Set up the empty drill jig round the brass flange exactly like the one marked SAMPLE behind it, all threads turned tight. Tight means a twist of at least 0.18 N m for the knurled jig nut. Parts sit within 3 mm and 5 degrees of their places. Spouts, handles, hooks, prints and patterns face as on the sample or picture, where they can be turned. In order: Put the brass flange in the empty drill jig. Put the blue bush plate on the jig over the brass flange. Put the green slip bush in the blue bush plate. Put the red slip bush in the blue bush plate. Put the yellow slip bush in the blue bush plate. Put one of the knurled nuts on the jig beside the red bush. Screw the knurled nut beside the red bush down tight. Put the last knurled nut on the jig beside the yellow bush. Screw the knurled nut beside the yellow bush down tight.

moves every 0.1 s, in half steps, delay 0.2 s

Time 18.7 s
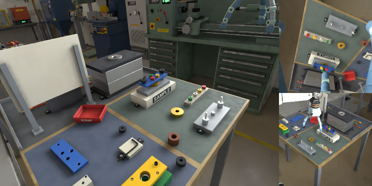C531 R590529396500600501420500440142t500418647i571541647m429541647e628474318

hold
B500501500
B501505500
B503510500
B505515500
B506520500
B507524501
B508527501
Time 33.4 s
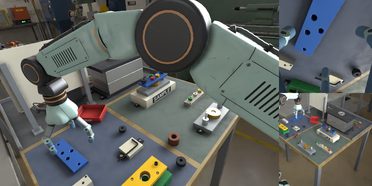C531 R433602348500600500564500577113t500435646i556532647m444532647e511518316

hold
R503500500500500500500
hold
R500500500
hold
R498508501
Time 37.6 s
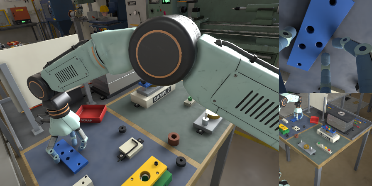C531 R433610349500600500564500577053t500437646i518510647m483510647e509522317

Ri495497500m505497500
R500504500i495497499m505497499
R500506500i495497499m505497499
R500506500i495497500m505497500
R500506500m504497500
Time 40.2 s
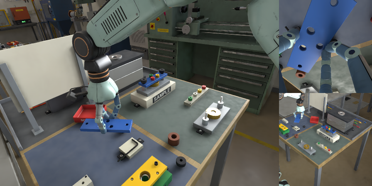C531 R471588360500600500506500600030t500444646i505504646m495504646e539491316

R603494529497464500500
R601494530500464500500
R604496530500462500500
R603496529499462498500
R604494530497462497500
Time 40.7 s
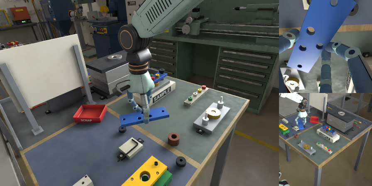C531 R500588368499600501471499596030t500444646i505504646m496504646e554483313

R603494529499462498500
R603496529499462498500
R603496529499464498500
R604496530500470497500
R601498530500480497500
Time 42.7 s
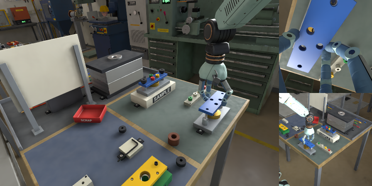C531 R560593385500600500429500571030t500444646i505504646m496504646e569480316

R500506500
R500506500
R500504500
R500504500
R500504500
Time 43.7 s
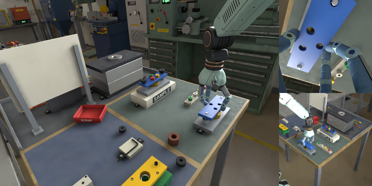C531 R560599385500600500429500571030t500444646i505504646m495504646e569481319

R502510499500500500500t500520498i480488485m520488485
R502510499t500500499i499500500m501500500
R500504500t500498500i502501500m498501500
Rt500496500i503502500m497502500
R502504499500500500500t500491501i513507500m487507500
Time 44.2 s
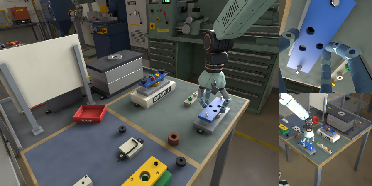C531 R560601385500600500429500571034t500441646i507505647m494505647e568482320

Rt500479500i534518500m466518500
Rt500481501i545525500m454525500
Rt500488501
R500490500t500495500
R500480500t500508501i492495499m508495499
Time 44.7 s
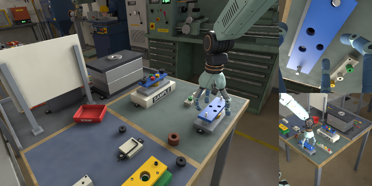C531 R560601385500600500429500571099t500421647i540524648m460524648e568482320

R498470501t500520499i491494499m509494499
R498464504500498500500i490494500
R494464515500494500500t500515499i490494500m510494500
R489468527500492500500t500510499i490494500m510494500
R481478542500492500500t500509500i490494500m510494500
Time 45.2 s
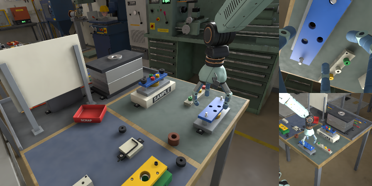C531 R560593387500600500428500569088t500439647i541524647m459524646e569480317

R477486556500490500500t500510500i489494500m511494500
R473496564500488500500t500511500i489494500m511494500
R472506566500488500500t500512500i489494500m510494500
R474518559500492500500t500512500i495497500m506497500
R480528548t500512500i495497500m505497500
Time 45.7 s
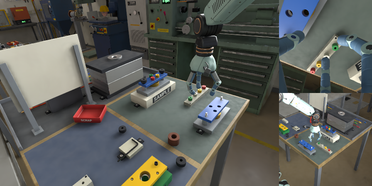C531 R553590402500600500421500562053t500455647i525514647m475515647e566486327

R486534533501498502500t500512500
R491536518t500512500m503498500
R496530508t500509500m501499500
R500520503t500507497i489494495m511494495
R500510500t500504500i499500500m501500500
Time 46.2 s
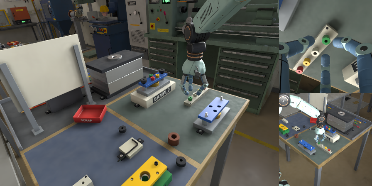C531 R550598409500600499420500560034t500471647i520512647m480512647e564492335

Rt500508498i491494496m510494496
Rt500515494i484491490m516490490
R500500500t500500501i504502502m496502502
R500502500i509505504m491505504
R500512500
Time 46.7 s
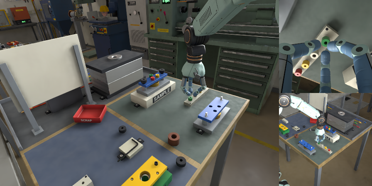C531 R550600410499600500420500560004t500486642i507504640m493503640e564493337

R500522503t500502501i500500502m500500502
R500526503
R500524500t500505500m504498500
R500514500t500504500i495497500m505498500
Rt500504500i499500500m501500500
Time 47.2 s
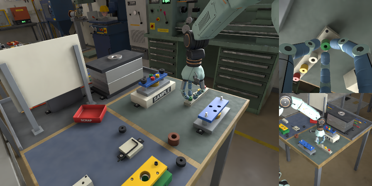C531 R550605410499600500420500560018t500482646i514508647m485508647e564495339

Rt500501500
Rt500503498i494497497m505497497
Rt500506496i489494494m510494494
Rt500509496i487492493m513493493
Rt500509496
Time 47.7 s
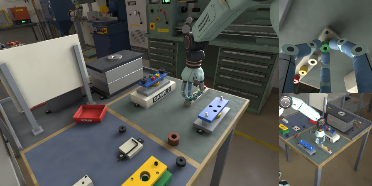C531 R550606410499600500420500560015t500484646i513508646m486507646e564496339

hold
R500498500t500505498i492496496m508496497
R500484500
R502466499m508496496
R503442495500496500500
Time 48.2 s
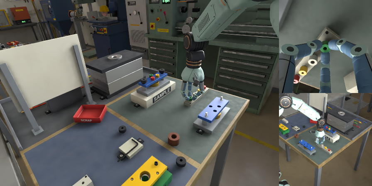C531 R550604410499600500420500560015t500484646i513507646m486507646e564495338

R507426486500492500500
R514428467500492500500
R523442447499490498500
R533464428499490498500t500507497i491494495m510496495
R538486415500490500500t500508496i490494494m511495494
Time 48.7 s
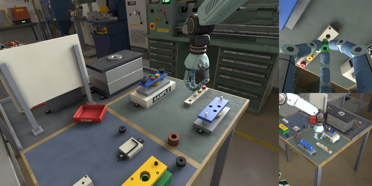C531 R553587403500600500416500555014t500484646i513507646m487507646e567486327

R537508417500492500500t500509496i488493494m512494494
R532520429
R519526458497498500500
R510526481
R503516495t500507497i490494495m510495495
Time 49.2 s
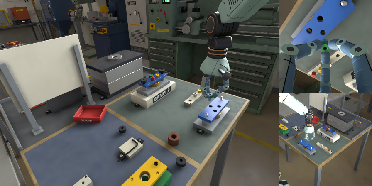C531 R562589384499600500413499550014t500484646i513507646m487507646e570478312

Rt500505498i492495496m508496496
hold
R500500500
R498502501t500506497m508497496
R500506503
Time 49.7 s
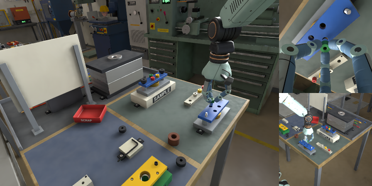C531 R562591383500600500413500550014t500484646i513507646m487507646e570479313

R500508503
R500510503
R498510501
R500510500
R500510500
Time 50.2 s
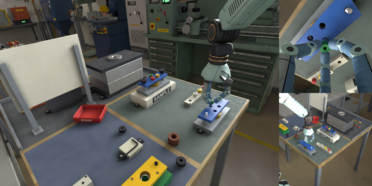C531 R562594383500600500413500550014t500484646i513507646m487507646e570479315

R500512500
R500512500t500504498i494497497m506497497
R500510500t500501499i498499499m502499499
R498508501t500499500i501501500m499501500
R498506501t500497500i503501500m497502500
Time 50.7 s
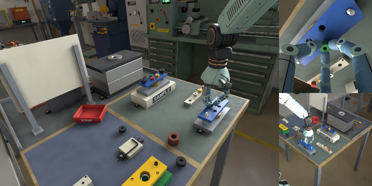C531 R562596383500600500413500550015t500484646i513507646m487507646e569480316

hold
hold
hold
R500486500t500497500i504503500m497502500
R501472502500498500500
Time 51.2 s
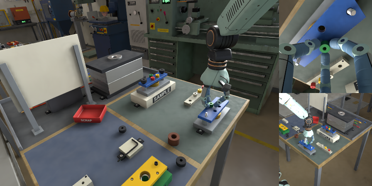C531 R562597384500600500413500550021t500481646i516508646m484509646e569480317

R503472510500492500500
R507478523500482500500
R512484548500468500500
R516490568500454500500m499501500
R520494583500444500500
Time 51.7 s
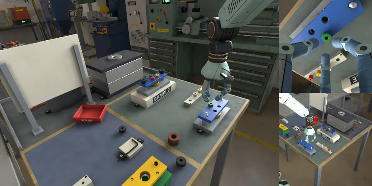C531 R563591387500600500409500541028t500478646i520511647m481511646e570480316

R522496591501440502500
R522500594501438502500
R522502594502438499500
R522508594502446499500
R521516593503456500500
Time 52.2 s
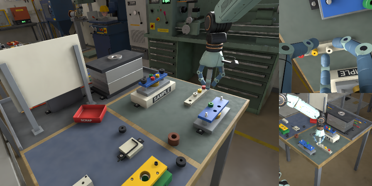C531 R569590414500600499402500482029t500478646i520511647m480512646e571491336

R520530580503476500500
R516538565
R508538540
R504530517501500502500
R501516504
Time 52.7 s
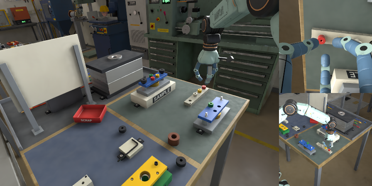C531 R574598433500600499408500462029t500478646i520511647m480512646e574506352

hold
hold
R500500500
R500502500
R501512502
R500522503t500504500i496498500m503498500
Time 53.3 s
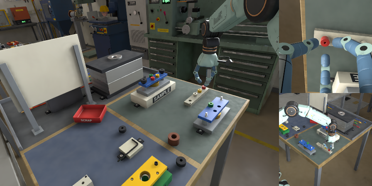C531 R574600434499600500408499461029t500478646i520511647m480512646e574508353

R500524503
R500522500i496498500m503498500
R500514500t500504500i496498500m504498500
Ri496498500
Rt500504500i496498500m504498500
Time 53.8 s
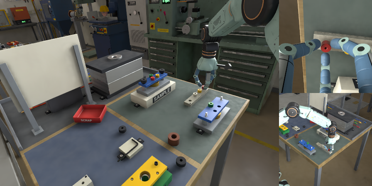C531 R574606434499600500408499461021t500482646i516509647m483510646e574510354

Rt500504500i495497500m504498500
Rt500501500i497498499m502499499
Rt500504498i493496496m507496497
Rt500508495i488493492m511494493
Rt500509495i488493492m512493493
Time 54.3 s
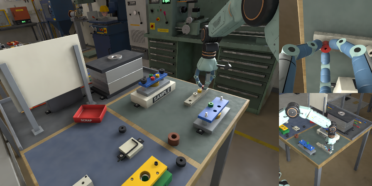C531 R574605434499600500408499461016t500484647i513508647m485508647e574510354

R500498500
R500484500i489494494m511494494
R500466500
R500446494500494500500
R497430484499490498500
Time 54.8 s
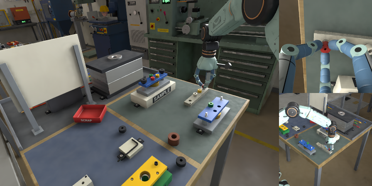C531 R574603434499600500408499461014t500485646i512507646m486507646e574509354

R493424464500488500500
R489430441500486500500
R488446421500484500500
R485464411500484500500
R483480405499484498500
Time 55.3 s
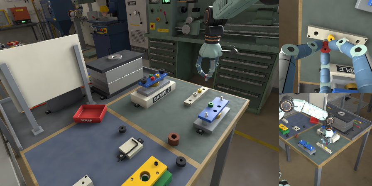C531 R572584422500600501413500451014t500485646i512507646m486507646e573494340

R481490403497484500500
R483498402497484500500
R484504401498486501500
R484510404498488501500
R484516406499492498500i490493494m512495494
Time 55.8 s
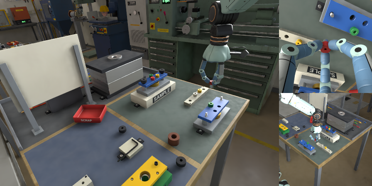C531 R567582395500600501421500438014t500485646i512507646m486507646e571480318

R484526419499496498500
R488536437
R495534463
R498528486
R499516496
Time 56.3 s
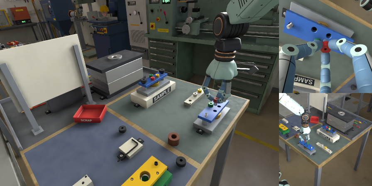C531 R564590376500600501424500435014t500485646i513507646m486508646e571476306

hold
hold
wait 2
R500504503
R500508503
R498510501
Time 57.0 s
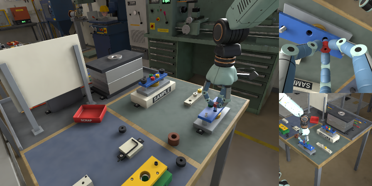C531 R564592375500600500424500435014t500485646i513507646m486508646e571477307

R500510500
R500510500m511493494
R500512500
R500512500
R500510500t500506497i492495496m508495496
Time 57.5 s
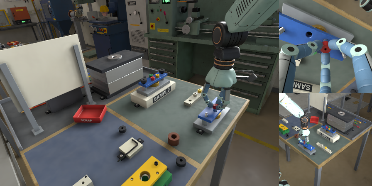C531 R563594376500600500424500435014t500485646i513507646m486508646e570477309

R500510500t500502499i497498499m503499499
R500510500t500499500i501501500m499501500
Rt500497500i503502500m498502500
Rm498501500
R498502501
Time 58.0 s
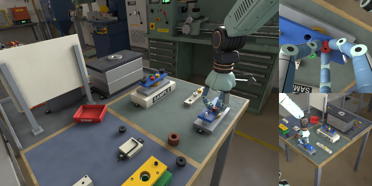C531 R564597376500600500424500435017t500484646i514508647m485508646e570478311

hold
R500500500
hold
R500492500t500496500i503502500m497502500
R500478500
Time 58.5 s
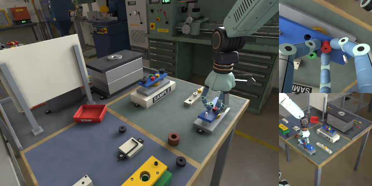C531 R563597376500600500424500435021t500482646i516509646m484509646e570478311

R501468507500502500500m497502500
R501462520500506500500t500498501
R502466543500512500500
R504476567500516500500i501501500
R504484586500518500500
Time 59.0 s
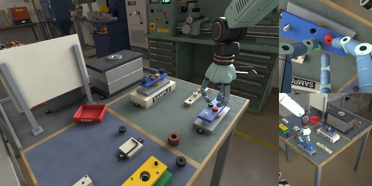C531 R564589380500600500421500439028t500477647i519511646m481511646e571477310

R505492595500520500500
R504498598500522500500
R504502598500522500500
R504510598503518500500
R503522597503512500500
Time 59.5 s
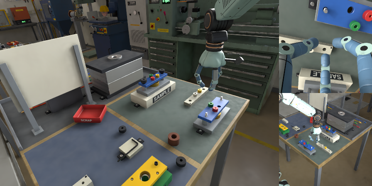C531 R565587406500600499410499455029t500477647i520511646m481511646e570487329

R503536581502508499500
R503550563
R503548537
R501538517
R501524504
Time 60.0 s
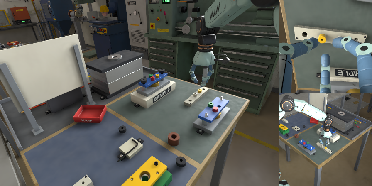C531 R566597425500600499408500462029t500477647i520511646m481511646e570501346

R500510500501500502500
hold
hold
R500512500
R498522501t500505500i496498501m504498501
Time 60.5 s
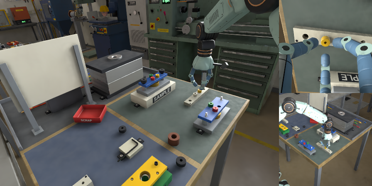C531 R566600426500600500408500462029t500477647i520511646m481511646e570502347

R498526501
R500522500t500506500i496498500m504498500
R500514500t500506500i495497500m505497500
Rt500505500i495497500m505497500
Rt500506500i495497500m505497500
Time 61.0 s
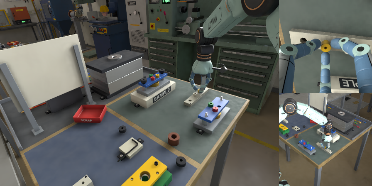C531 R566606426500600500408500462019t500484647i516509647m485509647e570504349

Rt500503499i496498498m503498498
R500500500t500506497i492495495m508495495
Rt500509494i487493492m513493492
Rt500510494i487492492m513492492
Ri488493493m513493493
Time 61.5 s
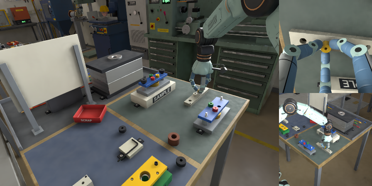C531 R566606426500600500408500462014t500486647i514508647m486508647e570504349

R500496500
R500482500
R502466499
R501444492500502500500
R502428480500506500500
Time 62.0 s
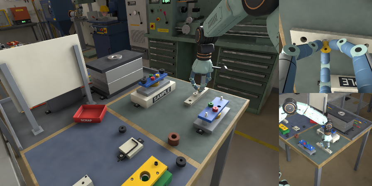C531 R566603426500600500408500462014t500486646i513508646m487508647e570503349

R505430454500508500500
R507444428500508500500
R509462411500508500500
R510480400497508500500
R510494394497510500500
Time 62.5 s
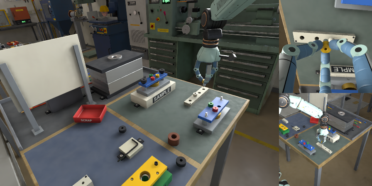C531 R567586412500600501405500468014t500486646i513508646m487508647e571489332

R510504397499508498500
R508514407499504498500
R507522421
R504526449498502501500
R502524475
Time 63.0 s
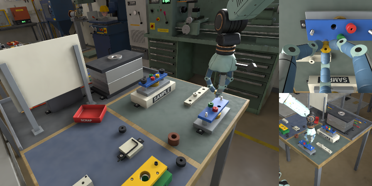C531 R570587387500600501404500473014t500486646i513508646m487508647e572479315

R501516492
hold
hold
hold
R501502502
R501504502t500509496i489492493
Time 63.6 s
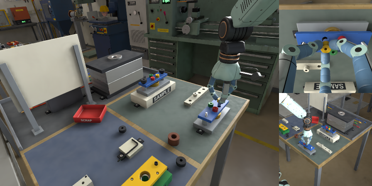C531 R570592382500600500403500474014t500486646i513508646m487508647e572478312

R501508502
R501510502
R500510500
R500510500
R500510500
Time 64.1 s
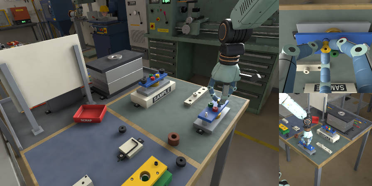C531 R570594382500600500403500474014t500486646i514507646m487507647e572479313

R500510500
R500510500t500505498i494496497m506497497
R500512500t500501500i499500500m501500500
R500508500t500498500i502501500m498501500
Rt500496500i503502500m496502500
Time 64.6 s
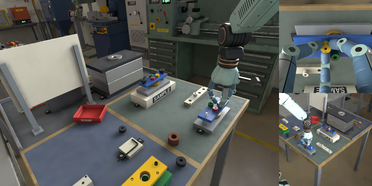C531 R570597382500600500403500474015t500485647i514508647m486508647e571479315

R500500500
Ri502501500m498501500
Rt500498500
R500492500t500491500i508504500m493504500
R500478500t500491500i507504500
